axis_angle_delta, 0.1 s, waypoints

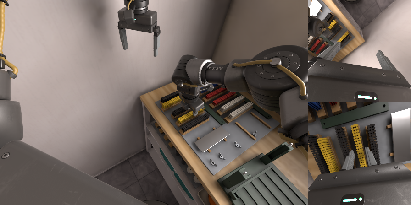R 592 24 76, 25 -19 -95, -60 -80 0, 33. L 553 261 365, 0 0 -100, 0 100 0, 110. Base. Camera 122 30 633, 61 25 -76, 38 -93 0

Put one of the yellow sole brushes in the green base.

right position: 0.8 -0.7 -3.1; rotation: -0.56 -0.40 -0.72 0.1
left position: 0.0 -0.1 0.0
base: 0.1 0.0 0.0
